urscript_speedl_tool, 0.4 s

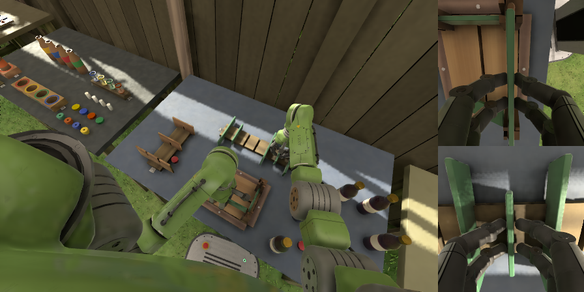R 282 753 426, 0 100 0, -87 0 50, 10, tips 18 -13 147, 18 13 147, -18 14 146, -18 -14 146. L 15 666 191, 5 100 -2, -52 0 -85, 2, tips 18 8 146, 18 -9 146, -18 -8 147, -18 9 146. Base. Camera 794, 0 85 52, 100 0 0

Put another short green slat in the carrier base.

speedl(in_tool([-0.001, 0.000, 0.002, 0.00, 0.00, 0.00]), a=5) # right
rq_move(255) # right
set_thumb([0.000, 0.000, 0.001]) # right
set_index([0.000, 0.000, -0.002]) # right
set_middle([0.000, -0.011, 0.000]) # right
set_ring([0.000, 0.011, 0.000]) # right
speedl(in_tool([-0.002, 0.001, 0.151, 0.00, -0.11, 0.00]), a=5) # left
rq_move(255) # left
set_thumb([0.000, 0.000, 0.000]) # left
set_index([0.000, 0.000, 0.000]) # left
set_middle([0.000, 0.000, 0.000]) # left
set_ring([0.000, 0.000, 0.000]) # left
set_base([0.000, 0.000, 0.000])
